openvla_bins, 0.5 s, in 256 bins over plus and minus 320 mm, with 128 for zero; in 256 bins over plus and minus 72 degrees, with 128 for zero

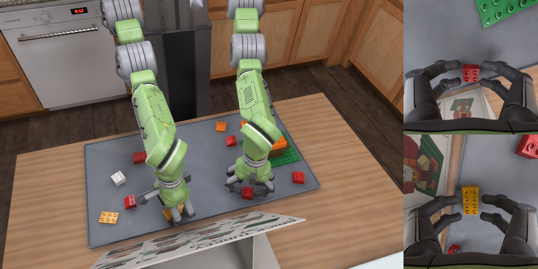R -74 202 839, 0 64 77, -55 -64 54, 35, tips 18 -25 131, 18 25 131, -18 25 130, -18 -25 130. L 135 159 894, 0 65 76, 99 12 -9, 33, tips 18 25 130, 18 -24 130, -18 -25 130, -18 25 130. Base. Camera 806, 0 -65 -76

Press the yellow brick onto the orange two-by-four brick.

128 128 128 128 128 128 70 128 128 128 128 128 128 128 128 128 128 128 128 128 129 129 128 128 128 49 128 126 128 128 130 128 128 130 128 128 126 128 128 128 128
